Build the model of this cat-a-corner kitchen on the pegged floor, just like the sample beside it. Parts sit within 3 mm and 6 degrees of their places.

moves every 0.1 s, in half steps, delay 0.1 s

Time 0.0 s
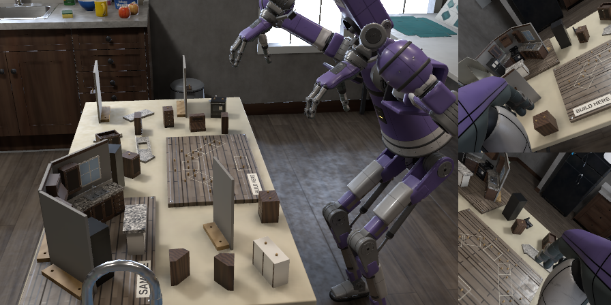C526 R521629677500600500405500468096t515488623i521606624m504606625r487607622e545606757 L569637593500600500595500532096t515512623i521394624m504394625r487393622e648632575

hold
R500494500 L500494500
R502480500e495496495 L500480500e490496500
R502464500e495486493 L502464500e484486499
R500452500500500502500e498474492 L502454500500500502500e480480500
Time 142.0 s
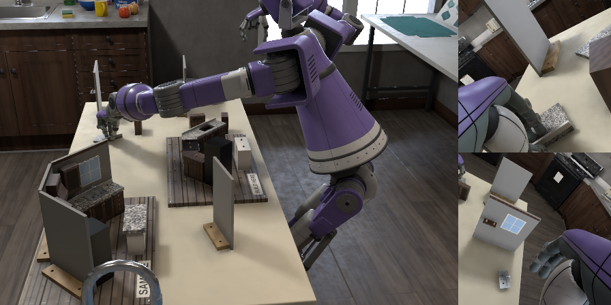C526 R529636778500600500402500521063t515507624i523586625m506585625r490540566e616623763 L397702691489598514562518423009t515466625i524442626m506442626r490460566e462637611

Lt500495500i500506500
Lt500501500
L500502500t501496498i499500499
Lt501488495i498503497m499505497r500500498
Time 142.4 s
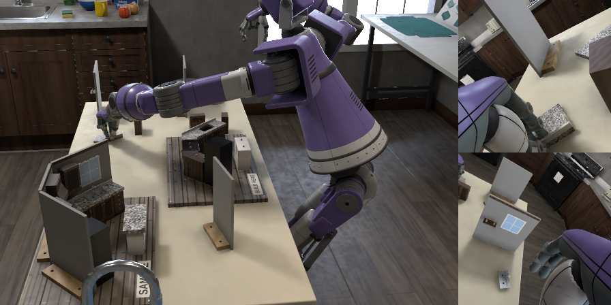C526 R529636778500600500402500521063t515507624i523586625m506585625r490540566e616623763 L397702691489598513562518423001t515463625i524447626m506447626r490460566e462637611

Lt502480492i498506496m499508495r500500497
Lm499508495
Li499507497r500500497
Lr500500497
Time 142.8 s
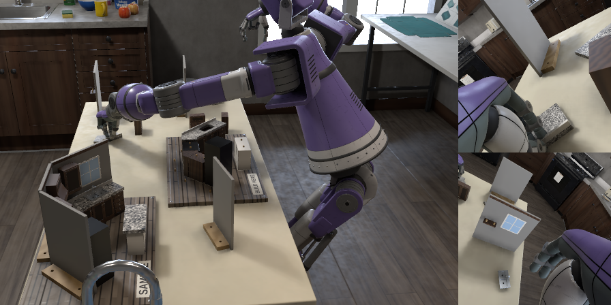C526 R529636778500600500402500521063t515507624i523586625m506585625r490540566e616623763 L397702691489598513562517423000t515461623i523447624m506449624r490460564e462637611

hold
Lr500500497
hold
L500494500r500499497
L500484500
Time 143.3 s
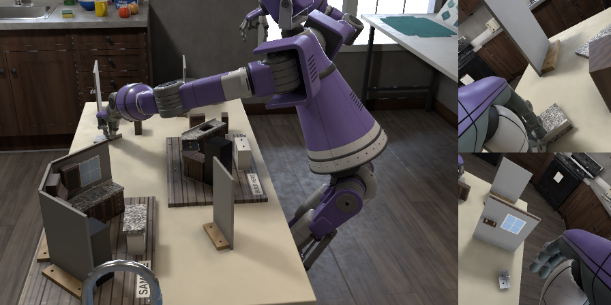C526 R529636778500600500402500521063t515507624i523586625m506585625r490540566e616623763 L397702691489598513562517423000t515461623i524447624m506449624r490460559e462637611

L500474500
L500468500t501483494r500499498
L498470500
L500480500
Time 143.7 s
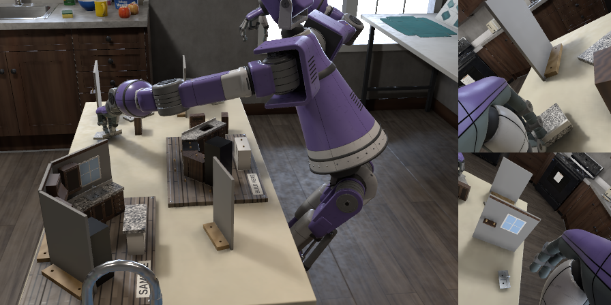C526 R529635778500600500402500521063t515507624i523586625m506585625r490540566e616623763 L397697691489598513562517423000t515461623i524447624m506448624r490459557e461634610

L500490502m500508496r500498499
hold
L500500500
hold
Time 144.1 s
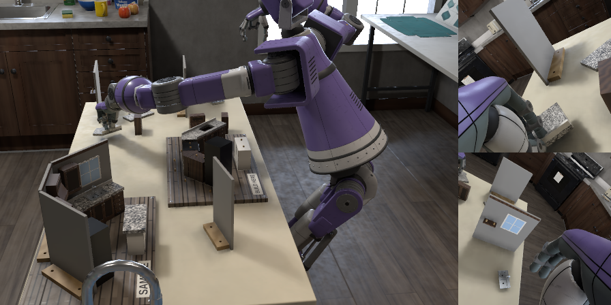C526 R529636778500600500402500521063t515507624i523586625m506585625r490540566e616623763 L397695691489598513562517423000t515461624i524447624m506448625r490457555e461633609

Lr500502501
hold
hold
Lr500502501
hold
Lr500502501
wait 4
L507488493
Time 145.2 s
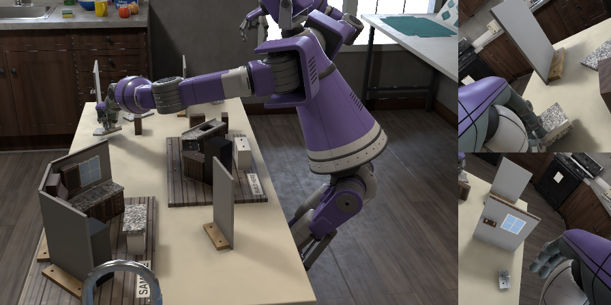C526 R529636778500600500402500521063t515507624i523586625m506585625r490540566e616623763 L397695691489598513562517423000t515461624i524447624m506448625r490461557e461633609

L515474485500502500500
L536466465500510500500
L555464447500522500500e505474411
L565464437500532500500e514476404
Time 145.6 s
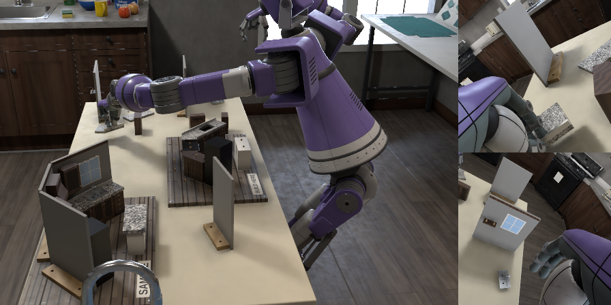C526 R529636778500600500402500521063t515507624i523586625m506585625r490540566e616623763 L401690687489598513559517421000t515461624i524447624m506448625r490461557e461630601

L572466431500540498500e522484404
L572466429500544498500e528490411
L572468429500544500500e531492419
L578466426500546500500
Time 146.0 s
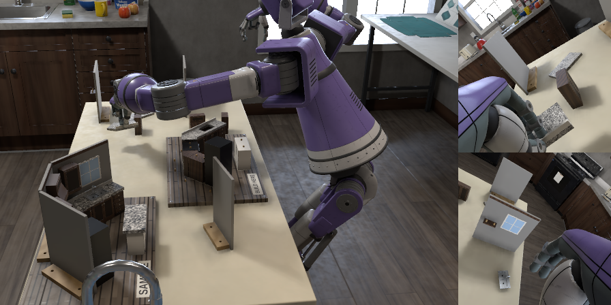C526 R529635778500600500402500521063t515507624i523586625m506585625r490540566e616623763 L416683673493598516536517408000t515461624i524447624m507448625r490461557e465626581

L581466423500548498500
L584464419500552498500
L586464416502552500500
L586464416502552500500
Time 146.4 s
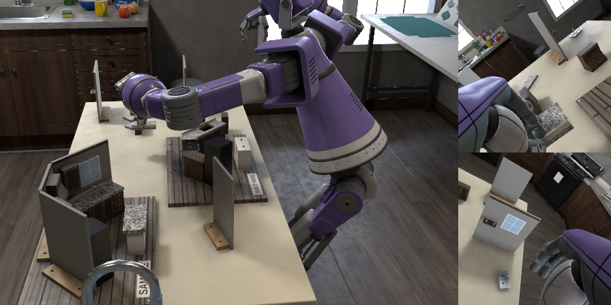C526 R529636778500600500402500521063t515507624i523586625m506585625r490540566e616623763 L433675656498598517501517402000t515461624i524447624m507448625r490461557e474625564

L588462416500552498500
L588464416500554498500e542478455
L586466418500552500500
L584466419500550500500
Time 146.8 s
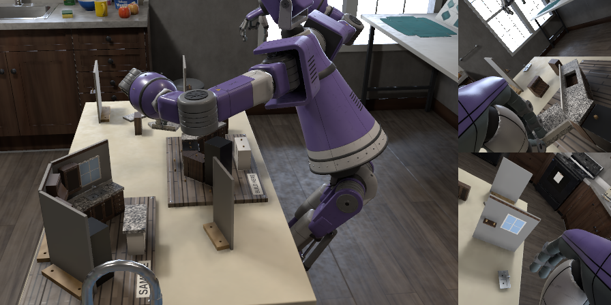C526 R529636778500600500402500521063t515507624i523586625m506585625r490540566e616623763 L452667637504598517464518408000t515461624i524447624m507448625r490461557e484622551

L581470421500546498500
L569480434500532498500
L553494449500518498500
L534518467
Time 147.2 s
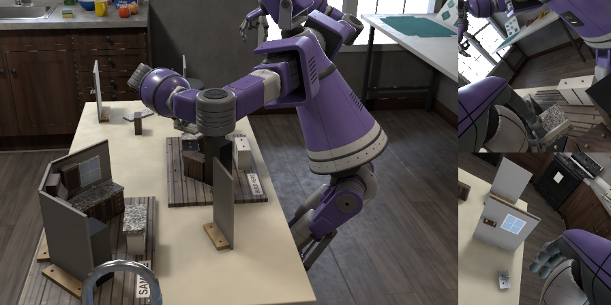C526 R529635778500600500402500521063t515507624i523586625m506585625r490540566e616623763 L469661621508598516438517424000t515461624i524447624m507448625r490461557e495619542

L514542487
L504562497
L500570500
L500556500
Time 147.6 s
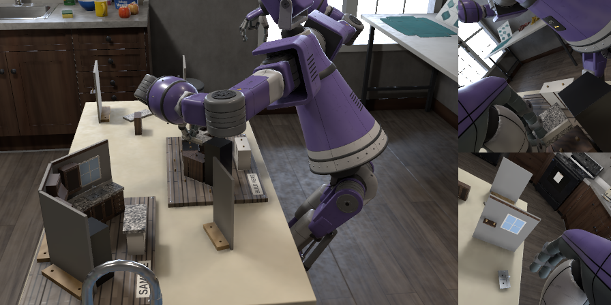C526 R529636778500600500402500521063t515507624i523586625m506585625r490540566e616623763 L474669616509598515435518426000t515461624i524447624m507448625r490461557e499619540

L500536498
L500518500
hold
L500500500
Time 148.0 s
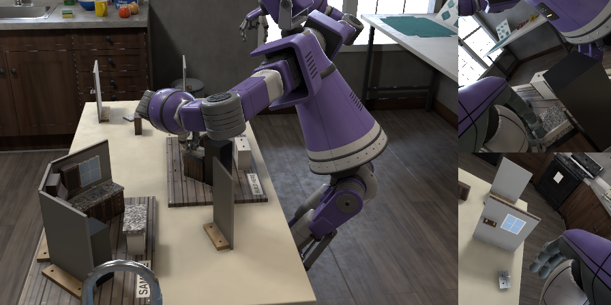C526 R529635778500600500402500521063t515507624i523586625m506585625r490540566e616623763 L474678616509598515435518426000t515461624i524447624m507448625r490461557e498620541

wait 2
L502502498
L503504495502502498500
L503508495
L502510498500500500500
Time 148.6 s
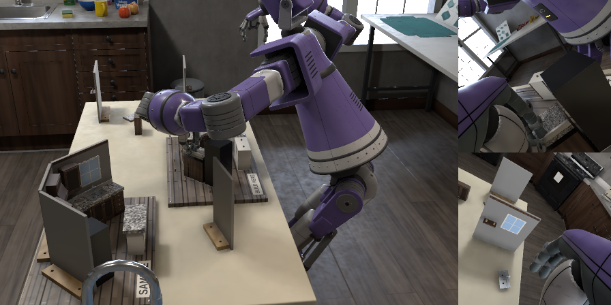C526 R529636778500600500402500521063t515507624i523586625m506585625r490540566e616623763 L474679616510598516435519427000t515461624i524447624m507448625r490461557e498620540

L500510500
L500510500
hold
hold
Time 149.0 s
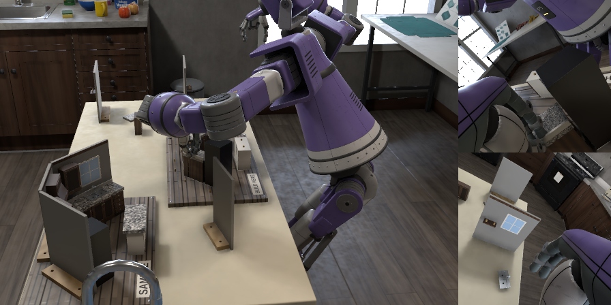C526 R529636778500600500402500521063t515507624i523586625m506585625r490540566e616623763 L474681615510598516435519426000t515461624i524447624m506448625r490461557e498621541

Rt500498500i500503500m500503500 Lt501487496i499505498m499506497r500501501
Rt500492500i500509500m500509500 L500500500t500496499i500502499m500502499
Rt500489500i500511500m500511500 Lt500501500i500499500m500499500r500499500
R498500500 L500498500t500501500i500499500m500499500r500499499
R488506502500498500500 L500492500t500502500i500498500m500498500
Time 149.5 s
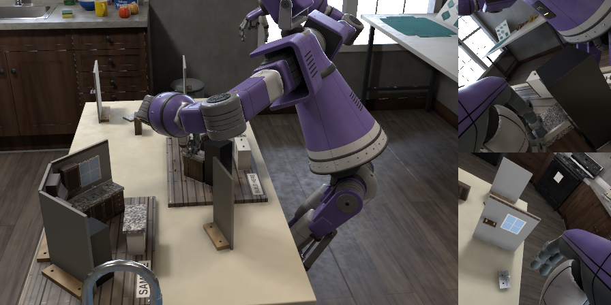C526 R529636778500600500402500521078t515501625i524593626m507593625r490540566e616623763 L474681615510598516435518426000t515462624i524446625m507447625r490461558e498620541

R474516505500494500500 L500486500t500502500i500498500m500498500
R457542508500486500500 L500476500t500506500i500494500m500493500r500500502
R445570511500476500500 L498468498500496500500t500505500m500493500r500500505
R437590512500468502500 L495456493498482500500i500495501m500494500r500500506
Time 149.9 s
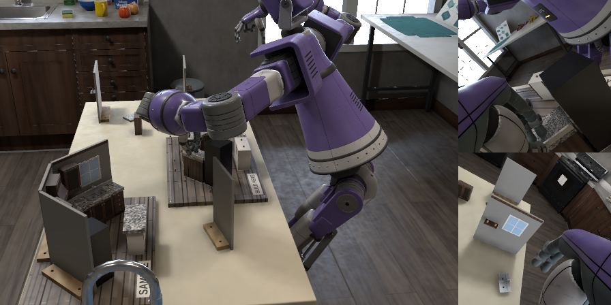C526 R523640779500600500401500515086t515496624i524597626m507597625r490540566e614621765 L474678615510598516435518426006t515465624i524443625m507444625r490460557e499620540

R431602513500462502500 L491444485496466501500r500500505
R429606514500460502500 L485436474494450501500r500499504
R429608514501460504500 L479432467494436501500e574478472
R433604513501462504500 L474432462494430501500e583478474
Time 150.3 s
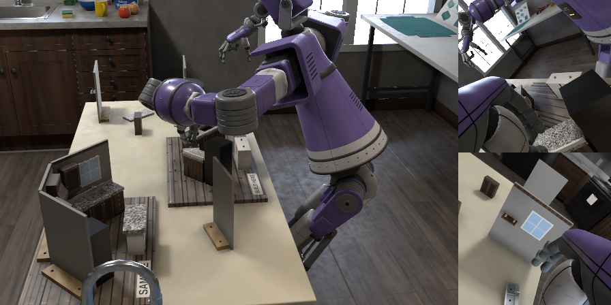C526 R509661782500600500401500488086t515496624i524597626m507597625r490540566e604618770 L472666612505599515454515412015t515468624i524438626m507438625r490460564e508615536

R437598512500466502500 L474434460494430501500r500500501e574484482
R443590511500470502500 L471438457491432498500e561482488
R451584509500476502500 L469438455493430497500e552482494
R471562506500488502500 L469442455493430497500e546484495
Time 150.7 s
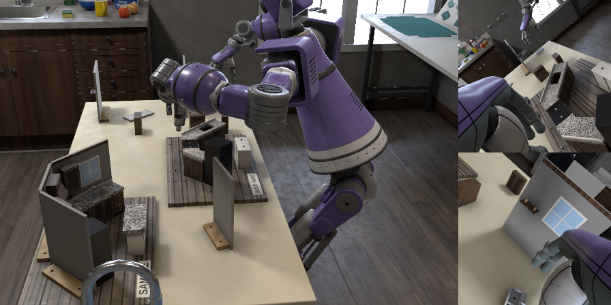C526 R495683785499600499407499462086t515496624i524597626m507597625r490540566e584618775 L466651603498599510506510401015t515468624i524438626m507438625r490460566e524611531

R488540502 L466440451493428497500
R498520500 L466446451495430495500
L464448450495430495500
L461460446495436495500
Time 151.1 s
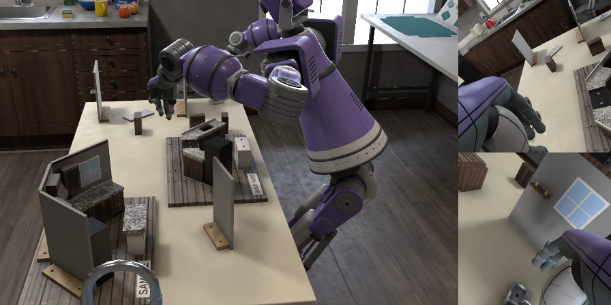C526 R491693786498600499410498457086t515496624i523597626m507597625r490540566e577620776 L458639592497600504556505417016t515468624i524438626m507438625r490460566e532607531

L464478450497446494500
L475502464499466496500
L488518482500484498500
L497516494
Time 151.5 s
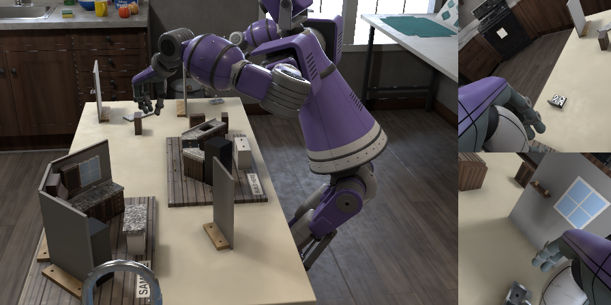C526 R491693786498600499410498458086t515496624i523597626m507597625r490540566e577620776 L451634582500600501584500445016t515468624i524438626m507438625r490460566e532603531

hold
hold
hold
R502510500500498500500t500505500i500495500m500495500
